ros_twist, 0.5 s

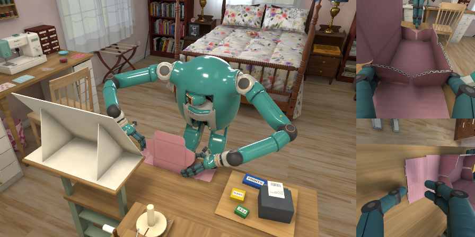R 471 -210 35, 2 58 -81, 2 81 58, 34, tips 0 -26 145, 12 25 146, -12 25 146. L 469 74 26, 0 -89 -45, -100 0 2, 115, tips 0 59 147, 12 -73 145, -12 -73 145. Base. Camera 1393 394 884, -79 -33 -52, -39 92 1

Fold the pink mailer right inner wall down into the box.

right_twist: {linear: {x: -0.010, y: 0.003, z: -0.001}, angular: {x: 0.00, y: 0.00, z: -0.02}}
right_gripper: {position: 0.034}
right_thumb: {thumb_x: 0.000, thumb_y: 0.000, thumb_z: 0.000}
right_index: {index_x: 0.000, index_y: 0.000, index_z: 0.000}
right_middle: {middle_x: 0.000, middle_y: 0.000, middle_z: 0.000}
left_twist: {linear: {x: 0.000, y: 0.005, z: -0.001}, angular: {x: -0.23, y: 0.01, z: 0.00}}
left_gripper: {position: 0.100}
left_thumb: {thumb_x: 0.000, thumb_y: 0.000, thumb_z: 0.000}
left_index: {index_x: 0.000, index_y: 0.000, index_z: 0.000}
left_middle: {middle_x: 0.000, middle_y: 0.000, middle_z: 0.000}
cmd_vel: {linear: {x: 0.000, y: 0.000}, angular: {z: 0.000}}
